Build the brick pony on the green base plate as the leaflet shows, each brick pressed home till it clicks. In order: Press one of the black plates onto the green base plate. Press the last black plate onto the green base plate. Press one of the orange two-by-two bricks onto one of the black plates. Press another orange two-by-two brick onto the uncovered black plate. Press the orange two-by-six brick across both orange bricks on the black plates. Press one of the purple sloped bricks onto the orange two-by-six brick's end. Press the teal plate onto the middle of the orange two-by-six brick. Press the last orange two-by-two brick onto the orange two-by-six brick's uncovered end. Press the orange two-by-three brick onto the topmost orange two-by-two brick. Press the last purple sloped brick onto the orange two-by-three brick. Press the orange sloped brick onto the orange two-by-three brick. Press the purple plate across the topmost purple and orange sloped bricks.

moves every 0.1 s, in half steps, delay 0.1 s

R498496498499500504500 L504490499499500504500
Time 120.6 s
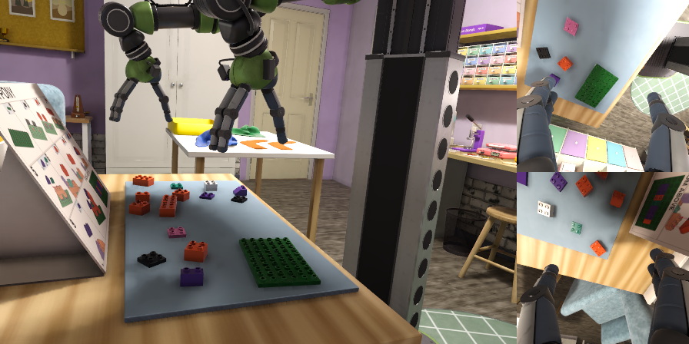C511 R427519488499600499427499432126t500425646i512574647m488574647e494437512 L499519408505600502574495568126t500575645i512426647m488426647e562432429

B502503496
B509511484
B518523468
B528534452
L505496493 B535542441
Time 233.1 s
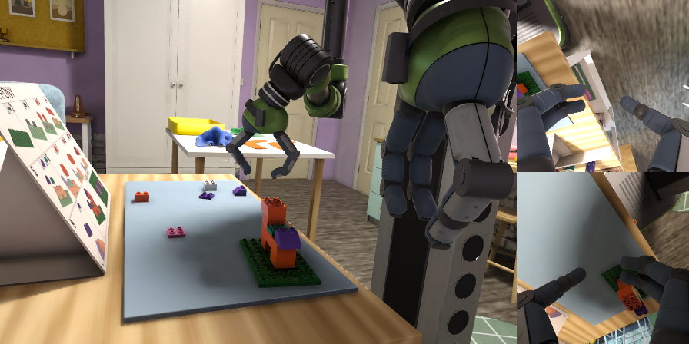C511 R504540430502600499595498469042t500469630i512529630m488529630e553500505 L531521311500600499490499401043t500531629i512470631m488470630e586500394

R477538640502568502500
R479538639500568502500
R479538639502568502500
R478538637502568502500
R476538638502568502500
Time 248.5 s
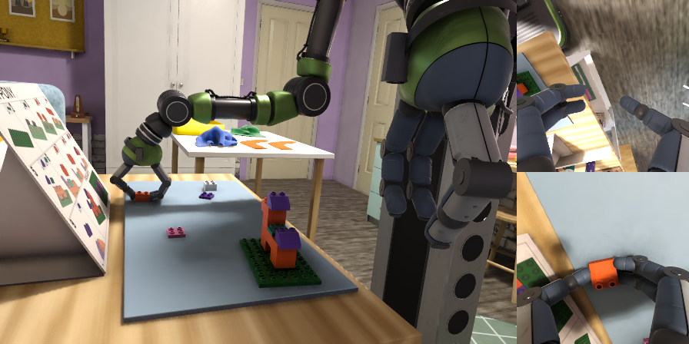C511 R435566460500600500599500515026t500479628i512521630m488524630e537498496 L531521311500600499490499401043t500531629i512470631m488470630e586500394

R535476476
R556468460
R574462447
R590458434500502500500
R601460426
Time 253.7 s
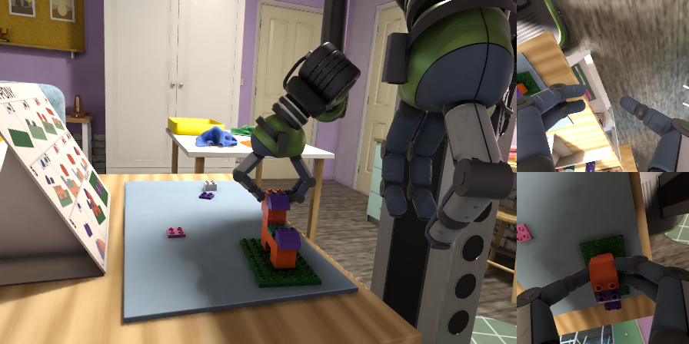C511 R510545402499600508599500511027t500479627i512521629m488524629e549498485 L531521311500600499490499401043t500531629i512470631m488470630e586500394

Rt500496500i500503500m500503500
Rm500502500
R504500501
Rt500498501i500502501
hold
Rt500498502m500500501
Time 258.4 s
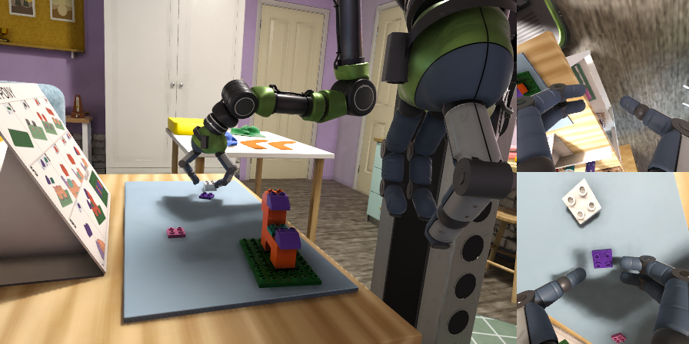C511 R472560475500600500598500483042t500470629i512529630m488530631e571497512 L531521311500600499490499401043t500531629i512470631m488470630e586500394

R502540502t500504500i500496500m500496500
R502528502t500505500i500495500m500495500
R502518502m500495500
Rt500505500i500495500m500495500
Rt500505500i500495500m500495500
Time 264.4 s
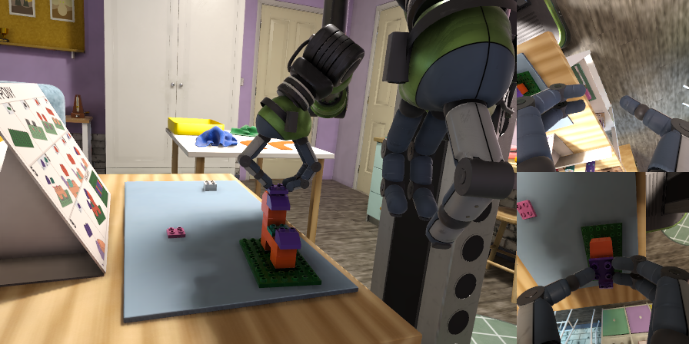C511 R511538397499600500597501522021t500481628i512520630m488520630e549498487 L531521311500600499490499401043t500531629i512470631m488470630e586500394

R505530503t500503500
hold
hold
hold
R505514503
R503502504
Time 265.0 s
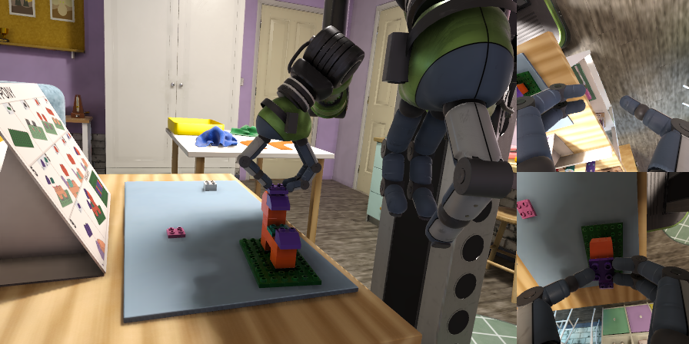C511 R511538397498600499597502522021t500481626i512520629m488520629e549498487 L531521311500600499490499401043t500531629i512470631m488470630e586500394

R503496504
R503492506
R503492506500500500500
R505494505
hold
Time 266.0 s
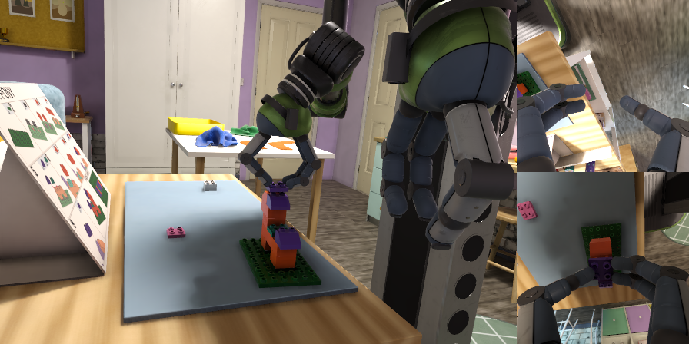C511 R511537398499600500597501522021t500481629i512519631m488519631e549498487 L531521311500600499490499401043t500531629i512470631m488470630e586500394

R502504502501500504500
hold
hold
R502506502
R503508504
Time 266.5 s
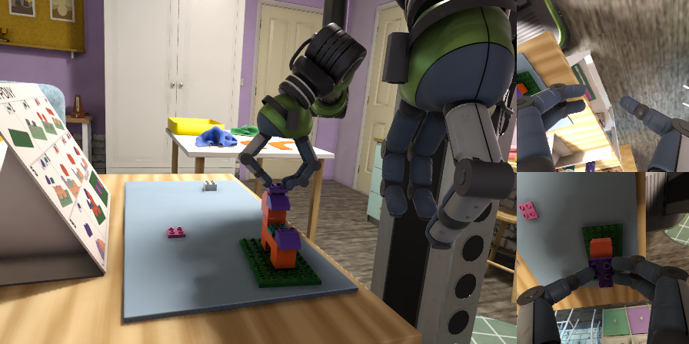C511 R511537398497600500597503522021t500481629i512519631m488519631e549498487 L531521311500600499490499401043t500531629i512470631m488470630e586500394

R505512503
R505514503
R505518503
R503522504
R503526504
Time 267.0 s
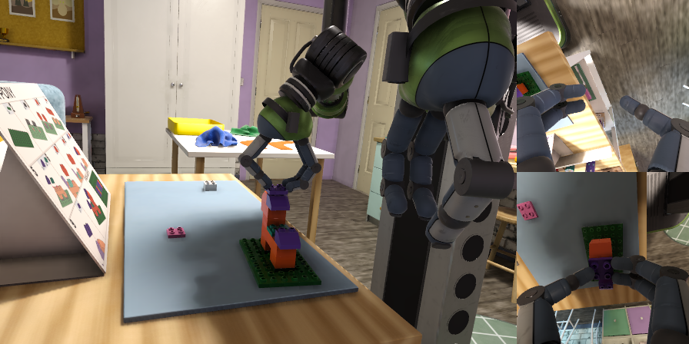C511 R511538398497600499597503522021t500481629i512519630m488519630e550498487 L531521311500600499490499401043t500531629i512470631m488470630e586500394

R503526504
hold
R505524503t500503499i500497499m500497499
hold
hold
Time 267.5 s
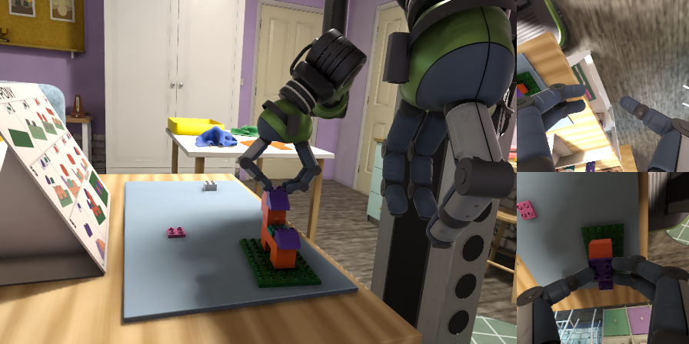C511 R511539398496600499597504522021t500481627i512519630m488519630e550498487 L532521311500600499490499401043t500531629i512470631m488470630e586499394

hold
R505510503
R505502503t500502500i500498500m500498500
R503500504t500501500i500499500m500499500
Rt500499500i500501500m500501500
Rt500498500i500502500m500502500
Rt500496500i500504500m500504500
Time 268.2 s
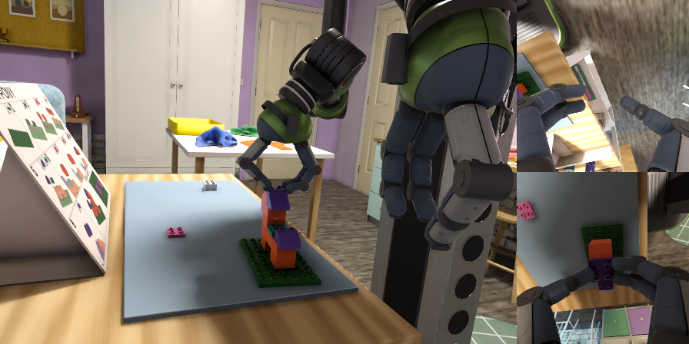C511 R511539398497600500597503522022t500480627i512519629m488519629e550499487 L531521311500600499490499401043t500531629i512470631m488470630e586500394

R504500501t500495500i500505500m500505500
Rt500495501i500505501m500505501
Rt500495502i500504501m500504501
Ri500503501m500503501
hold
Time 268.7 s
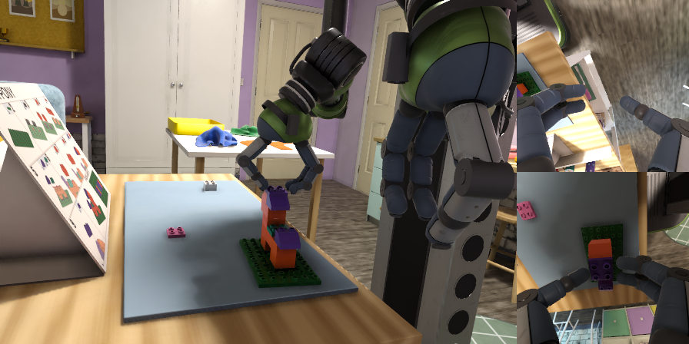C511 R511539398497600500597503522034t500474629i512525630m488525630e549498487 L531521311500600499490499401043t500531629i512470631m488470630e586500394

hold
Rt500499500
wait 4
R503502504
hold
hold
R503496504t500498500i500503500m500503500
R503490504
R502480510t500498500
R499472520
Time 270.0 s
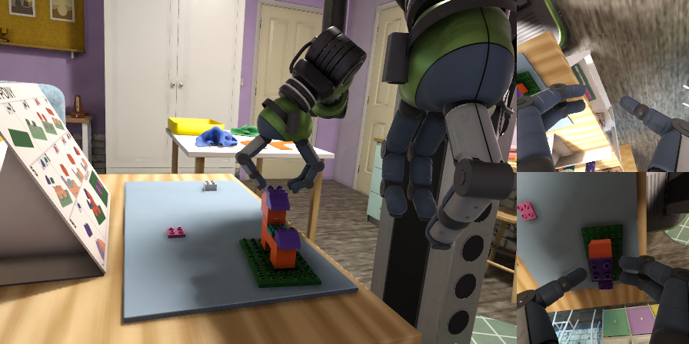C511 R511538398497600500597503522041t500470629i512529631m488529631e550499487 L531521311500600499490499401043t500531629i512470631m488470630e586500394

R495464541
R488462565
R483466590500500498500
R478474613
R476480626501500496500
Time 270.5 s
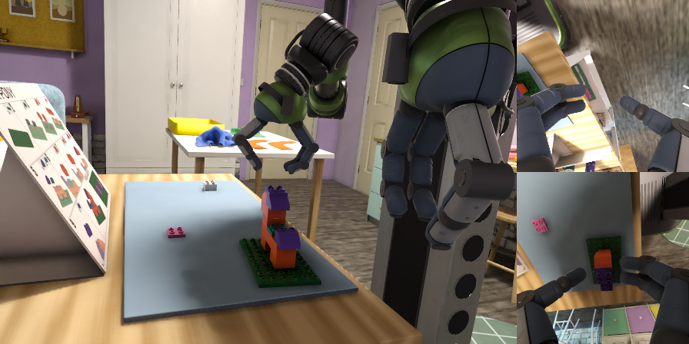C511 R509531408498600500597502522042t500470629i512529631m488529631e550499493 L531521311500600499490499401043t500531629i512470631m488470630e586500394

R477484632
R479486619
R483490602502500498500
R488492577
R493496554
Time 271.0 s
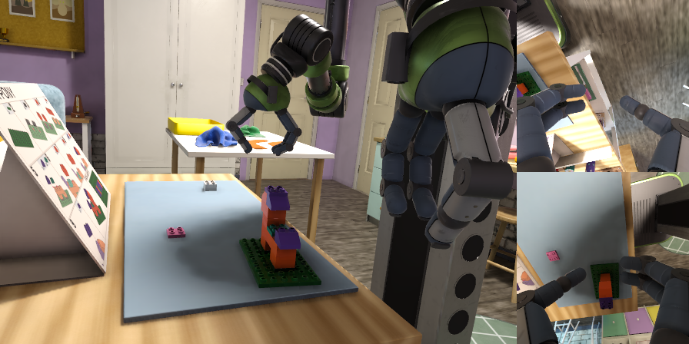C511 R504528430500600500597500522043t500470629i512529631m488529631e555499511 L531521311500600499490499401043t500531629i512470631m488470630e586500394

hold
hold
hold
hold
hold
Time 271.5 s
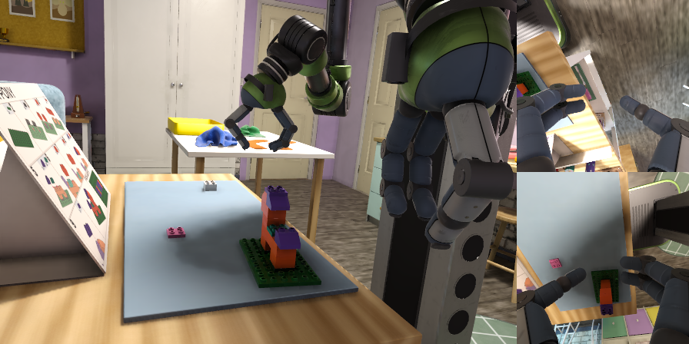C511 R503528435500600500597500522043t500470629i512529631m488529631e558499516 L531521311500600499490499401043t500531629i512470631m488470630e586500394

hold
hold
R506504501
hold
hold
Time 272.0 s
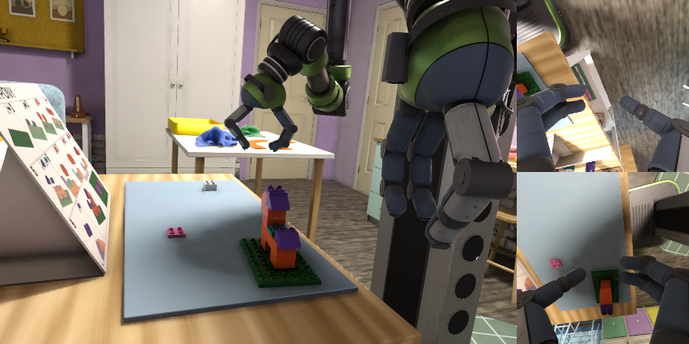C511 R503528435500600500597500522043t500470629i512529631m488529631e558499516 L531521311500600499490499401043t500531629i512470631m488470630e586500394

hold
hold
hold
R504502499
done
